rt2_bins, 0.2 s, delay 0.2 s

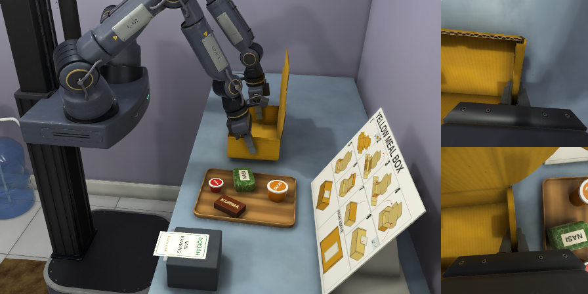R 550 -110 851, 38 0 -93, 1 -100 0, 9. L 562 121 849, 18 0 -98, -1 100 -1, 9. Base. Camera 578 -1299 1593, -9 84 -53, 99 12 2

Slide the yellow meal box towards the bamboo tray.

0 128 128 128 128 128 128 237 128 128 128 128 128 128 237 128 128 128
